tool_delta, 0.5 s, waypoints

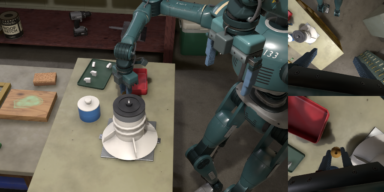R -62 928 1009, 1 100 0, 65 -1 -76, 28. L 193 470 576, 0 100 0, 51 0 -86, 110. Base. Camera 1002, 1 68 73, 100 -1 0

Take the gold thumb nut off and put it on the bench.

R504492556500500503472 L500500500 B500500500
